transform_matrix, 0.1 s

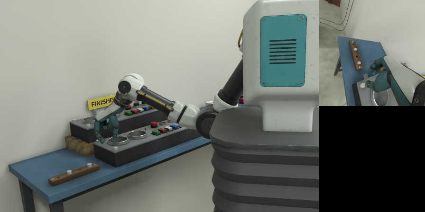R 565 -242 105, 0 0 -100, 98 18 0, 23, tips 14 27 125, 24 65 125, 6 66 125, -10 40 66, -22 39 60. Base. Camera 34 927 535, 26 -93 -24, -96 -26 -6
matrix: -0.176 0.984 -0.002 0.565 0.984 0.176 0.004 -0.242 0.005 -0.001 -1.000 0.105; gripper: 0.023; thumb: 0.014 0.027 0.125; index: 0.024 0.065 0.125; middle: 0.006 0.066 0.125; ring: -0.010 0.040 0.066; little: -0.022 0.039 0.060
base: 0.000 0.000 0.000

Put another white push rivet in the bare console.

matrix: -0.177 0.984 0.003 0.588 0.984 0.177 0.004 -0.212 0.004 0.003 -1.000 0.112; thumb: 0.015 0.028 0.125; middle: 0.006 0.067 0.125; little: -0.021 0.039 0.060
